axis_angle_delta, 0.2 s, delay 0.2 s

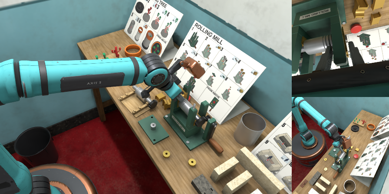R 707 -166 158, 55 -9 -83, 16 99 0, 38. Camera 226 -553 800, 43 53 -73, 77 -64 0

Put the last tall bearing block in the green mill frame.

position: -2.2 0.4 3.2; rotation: -0.33 -0.90 -0.27 0.1
